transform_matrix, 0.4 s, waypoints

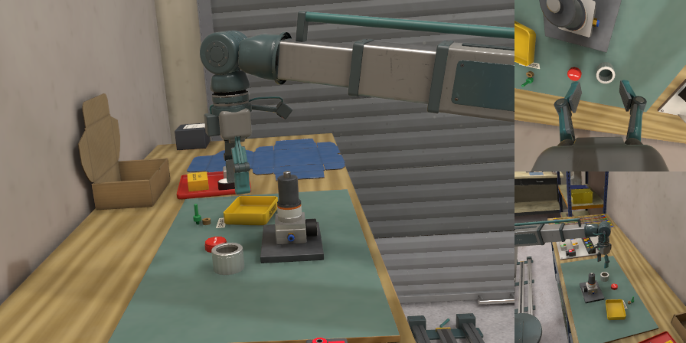R 666 -219 167, 0 0 -100, -29 96 0, 65. Camera 557 742 447, 7 -96 -26, -100 -5 -8
matrix: -0.957 -0.291 0.002 0.666 -0.291 0.957 -0.002 -0.219 -0.002 -0.002 -1.000 0.167; gripper: 0.065

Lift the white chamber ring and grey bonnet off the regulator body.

matrix: -0.927 0.375 -0.003 0.594 0.375 0.927 0.002 -0.277 0.004 0.001 -1.000 0.195
